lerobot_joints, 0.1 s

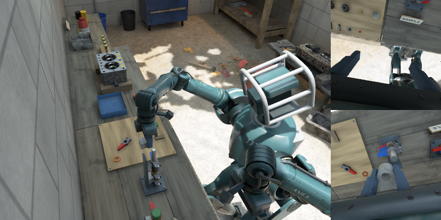R joints 121 15 -95 65 -64 106 -130, 500 -74 1064, 0 0 -100, -3 100 0, 33. L joints 170 52 -132 93 134 -115 33, 329 332 1155, 0 0 -100, 0 -100 0, 110. Torso joints 251. Base. Camera 642 637 1844, -22 -73 -65, -96 29 0
{"right_j1.pos": 121.2, "right_j2.pos": 14.9, "right_j3.pos": -94.6, "right_j4.pos": 64.9, "right_j5.pos": -63.8, "right_j6.pos": 105.9, "right_j7.pos": -129.6, "right_grip.pos": 30, "left_j1.pos": 169.8, "left_j2.pos": 52.2, "left_j3.pos": -132.0, "left_j4.pos": 92.8, "left_j5.pos": 133.8, "left_j6.pos": -115.4, "left_j7.pos": 33.2, "left_grip.pos": 100, "t1.pos": 250.8, "forward.pos": 0.0, "left.pos": 0.0, "turn_left.pos": 0.0}

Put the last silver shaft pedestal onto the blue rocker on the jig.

{"right_j1.pos": 121.3, "right_j2.pos": 14.6, "right_j3.pos": -94.3, "right_j4.pos": 66.0, "right_j5.pos": -63.5, "right_j6.pos": 105.5, "right_j7.pos": -128.0, "right_grip.pos": 19, "left_j1.pos": 169.8, "left_j2.pos": 52.3, "left_j3.pos": -132.0, "left_j4.pos": 92.8, "left_j5.pos": 133.8, "left_j6.pos": -115.4, "left_j7.pos": 33.2, "left_grip.pos": 100, "t1.pos": 250.8, "forward.pos": -0.1, "left.pos": -0.1, "turn_left.pos": 0.0}
